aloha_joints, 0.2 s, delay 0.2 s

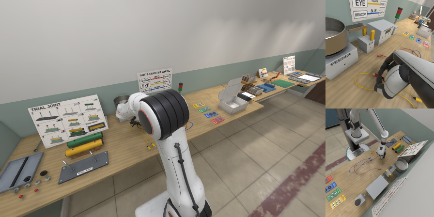R joints -12 17 110 -59 49 111, 676 31 73, 28 20 -94, 30 -95 -12, 0, tips 25 53 155, 26 80 157, 10 64 89, -15 61 80, -31 59 73. Torso joints 426. Base. Camera 20 119 707, 71 -35 -60, -44 -90 0
[-0.202, 0.301, 1.916, -1.025, 0.852, 1.937, 0.00, 0.025, 0.053, 0.155, 0.026, 0.080, 0.157, 0.010, 0.064, 0.089, -0.015, 0.061, 0.080, -0.031, 0.059, 0.073, 0.426, 0.000, 0.000, 0.000]

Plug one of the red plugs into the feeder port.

[-0.371, 0.431, 1.813, -1.183, 1.171, 2.211, 0.00, 0.026, 0.065, 0.149, 0.028, 0.068, 0.151, 0.010, 0.064, 0.089, -0.014, 0.060, 0.080, -0.031, 0.059, 0.073, 0.426, 0.000, 0.000, 0.000]
